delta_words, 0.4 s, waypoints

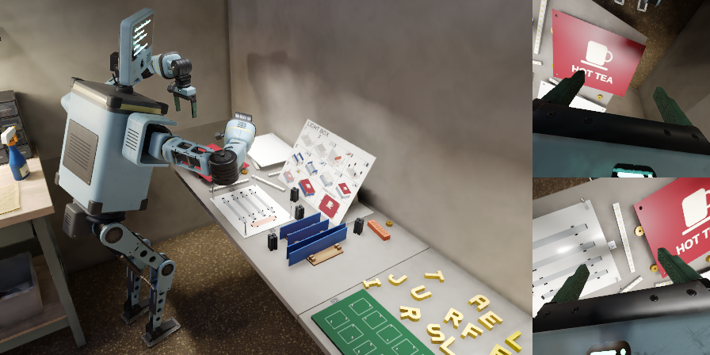R -137 832 1516, -22 96 17, -42 -25 87, 110. L -366 703 1759, 0 100 -1, -74 1 68, 110. Base. Camera 1842, 0 51 86, 100 -1 0

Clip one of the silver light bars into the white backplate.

R left 21 up 10 away 39 tipnear 8 ccw 2 tipright 11 L right 0 tipaway 0
